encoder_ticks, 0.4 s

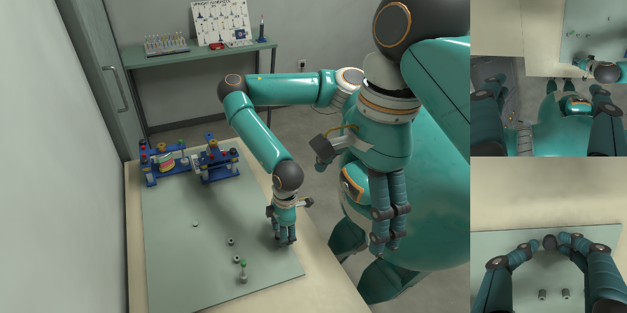R joints 103 44 -89 126 83 -75 14, 329 -46 27, 0 0 -100, 0 100 0, 29, tips 0 -24 146, 12 23 147, -12 23 147. L joints 128 66 -54 106 -51 115 -7, 343 146 405, 0 0 -100, 0 -100 0, 126, tips 0 75 145, 12 -74 147, -12 -74 147. Torso joints 444. Base. Camera 565 336 707, -21 -72 -66, -95 30 -2
3220,2553,1031,3479,2988,1193,2212,29,0,-24,146,12,23,147,-12,23,147,3501,2796,1430,3258,1465,3359,1972,126,0,75,145,12,-74,147,-12,-74,147,444,0,0,2048

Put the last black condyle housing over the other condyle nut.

3219,2553,1031,3480,2987,1193,2213,20,0,-19,146,12,18,147,-12,18,147,3501,2796,1430,3258,1465,3359,1972,126,0,75,145,12,-74,147,-12,-74,147,444,0,0,2048
